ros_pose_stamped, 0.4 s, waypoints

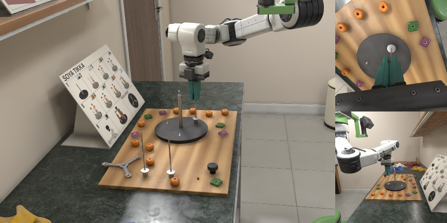R 672 35 959, 0 0 -100, -94 34 0, 5. Base. Camera 475 1347 1494, 20 -89 -41, -98 -20 -6
pose: {position: {x: 0.6722, y: 0.0346, z: 0.9590}, orientation: {x: 0.576, y: -0.817, z: 0.001, w: 0.001}}
gripper: {position: 0.0053}
base: {forward: 0.0000, left: 0.0000, turn_left: 0.000}

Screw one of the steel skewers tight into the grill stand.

pose: {position: {x: 0.6721, y: 0.0348, z: 0.9573}, orientation: {x: 0.584, y: -0.812, z: 0.000, w: 0.001}}
gripper: {position: 0.0129}
base: {forward: 0.0001, left: 0.0000, turn_left: 0.000}
